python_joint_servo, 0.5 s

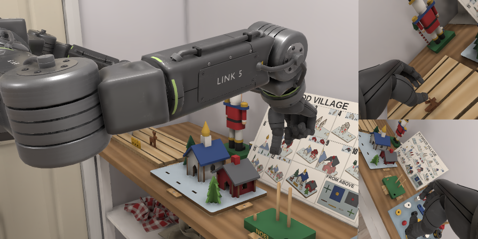R joints 68 82 -61 98 101 -63 -22, 501 -400 1047, 0 0 -100, 83 56 0, 24, tips 13 14 91, 14 65 91, 5 36 62, -9 34 55, -18 33 50. L joints 83 75 -104 97 56 -37 46, 543 415 905, 4 0 -100, -100 -8 -4, 20, tips 13 -23 105, 19 -56 106, 5 -56 106, -8 -34 55, -18 -33 50. Torso joints 742. Base. Camera 114 -908 1280, 35 90 -27, 93 -38 -4
right.servo_j([1.190, 1.429, -1.073, 1.706, 1.758, -1.091, -0.377])
right.gripper.move(0.024)
right.move_thumb(0.013, 0.014, 0.091)
right.move_index(0.014, 0.065, 0.091)
right.move_middle(0.005, 0.036, 0.062)
right.move_ring(-0.009, 0.034, 0.055)
right.move_little(-0.018, 0.033, 0.050)
left.servo_j([1.451, 1.311, -1.820, 1.696, 0.983, -0.649, 0.804])
left.gripper.move(0.020)
left.move_thumb(0.013, -0.023, 0.105)
left.move_index(0.019, -0.056, 0.106)
left.move_middle(0.005, -0.056, 0.106)
left.move_ring(-0.008, -0.034, 0.055)
left.move_little(-0.018, -0.033, 0.050)
torso.move(0.742)
base.move(0.000, 0.000, 0.000)

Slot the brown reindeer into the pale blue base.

right.servo_j([1.186, 1.431, -1.075, 1.707, 1.757, -1.086, -0.378])
right.gripper.move(0.025)
right.move_thumb(0.013, 0.013, 0.091)
right.move_middle(0.005, 0.037, 0.062)
right.move_little(-0.018, 0.033, 0.049)
left.servo_j([1.369, 1.276, -1.872, 1.549, 0.903, -0.529, 0.927])
left.move_thumb(0.013, -0.024, 0.105)
left.move_little(-0.017, -0.033, 0.049)
torso.move(0.744)
